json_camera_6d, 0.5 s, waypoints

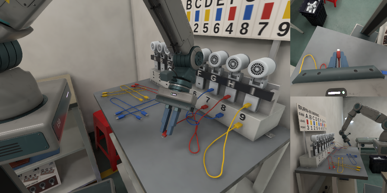R 65 100 442, -29 96 0, -79 -23 56, 11. Camera 1173, -7 -88 -46
{"arm": {"position": [0.065, 0.100, 0.442], "rotation": [-0.538, -0.164, -0.827, -0.793, -0.235, 0.563], "gripper": 0.011}}

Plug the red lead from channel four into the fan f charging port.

{"arm": {"position": [0.086, 0.055, 0.474], "rotation": [0.072, -0.138, -0.988, -0.988, 0.126, -0.089], "gripper": 0.000}}
